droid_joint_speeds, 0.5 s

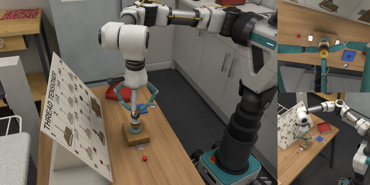R joints 103 25 -89 77 -84 95 -8, 603 -33 96, 0 0 -100, -49 -87 0, 31, tips 0 -22 167, 19 11 168, -18 11 167. Torso joints 272. Camera 867 518 640, -36 -73 -58, -90 44 1

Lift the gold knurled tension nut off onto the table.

[0.02, 0.00, -0.03, -0.01, 0.02, -0.01, 2.04, 0.82, 0.000, 0.000, 0.000, 0.000, 0.000, 0.000, 0.000, 0.000, 0.000, 0.000]
